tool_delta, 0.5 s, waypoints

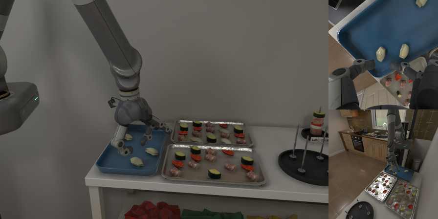R -91 426 795, 7 99 8, 67 -10 74, 36, tips 0 -32 159, 30 123 159, 0 27 160, -30 124 157. Base. Camera 491, 0 35 94, 100 1 0

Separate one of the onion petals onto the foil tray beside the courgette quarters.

R500498517490499500498t500503499i500502499m500500501r500501500 B500500500
